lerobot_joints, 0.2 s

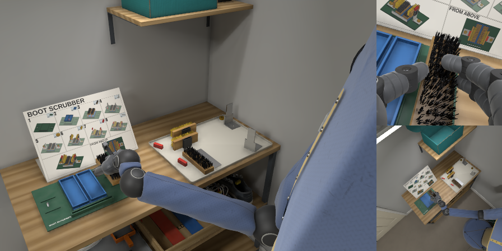R joints 15 -6 -22 92 57 -46 58, 911 -137 108, 76 -31 -57, -24 -95 19, 25, tips 0 -26 175, 15 12 173, -15 33 179. Torso joints 925. Base. Camera 83 538 901, 48 -71 -52, -83 -56 1
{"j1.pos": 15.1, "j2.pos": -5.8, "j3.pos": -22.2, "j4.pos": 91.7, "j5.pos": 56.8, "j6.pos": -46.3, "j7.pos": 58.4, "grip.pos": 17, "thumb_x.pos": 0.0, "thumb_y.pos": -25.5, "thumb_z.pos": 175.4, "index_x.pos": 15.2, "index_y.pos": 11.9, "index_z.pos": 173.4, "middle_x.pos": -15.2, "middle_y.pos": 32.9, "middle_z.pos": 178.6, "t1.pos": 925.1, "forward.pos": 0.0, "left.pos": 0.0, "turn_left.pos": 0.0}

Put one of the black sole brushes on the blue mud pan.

{"j1.pos": 18.9, "j2.pos": -6.6, "j3.pos": -26.3, "j4.pos": 85.6, "j5.pos": 58.4, "j6.pos": -46.3, "j7.pos": 62.1, "grip.pos": 7, "thumb_x.pos": 0.0, "thumb_y.pos": -9.7, "thumb_z.pos": 169.8, "index_x.pos": 15.2, "index_y.pos": 11.8, "index_z.pos": 173.4, "middle_x.pos": -15.2, "middle_y.pos": 8.1, "middle_z.pos": 171.4, "t1.pos": 925.1, "forward.pos": 0.1, "left.pos": 0.1, "turn_left.pos": 0.0}
